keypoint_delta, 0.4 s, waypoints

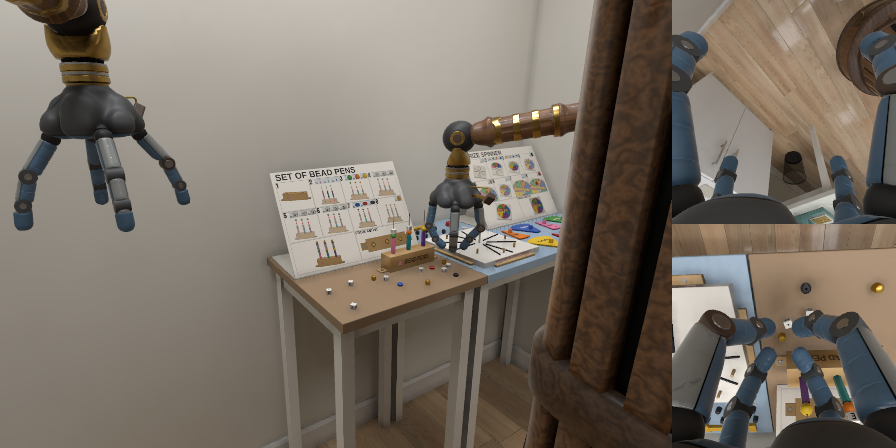R 310 352 982, 0 100 0, -96 0 29, 34, tips 0 -27 178, 26 0 179, 0 27 178, -27 0 179. L -359 135 587, 0 100 0, 79 0 62, 195, tips 0 110 179, 110 0 179, 0 -110 179, -110 0 179. Base. Camera 1225, -1 28 96, 100 2 0

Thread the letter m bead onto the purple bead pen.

R502557500495501502503501500t500500500i500500500m500500500r500500500 L501500500 B500500500
